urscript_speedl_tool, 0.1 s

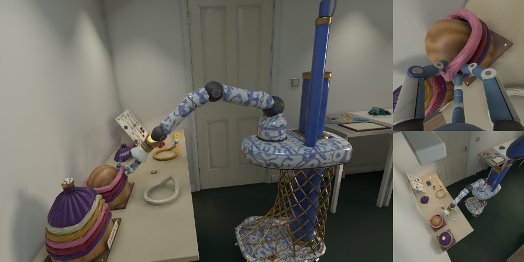R -384 461 898, -75 65 -11, 65 76 9, 23, tips 0 -32 148, 12 7 146, -12 7 147. Base. Camera 610, -2 30 95, 100 7 0

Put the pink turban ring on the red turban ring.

speedl(in_tool([0.000, 0.000, 0.000, 0.00, 0.00, 0.00]), a=5)
rq_move(218)
set_thumb([0.000, 0.000, 0.000])
set_index([0.000, 0.000, 0.000])
set_middle([0.000, 0.012, -0.001])
set_base([0.000, 0.000, 0.00])
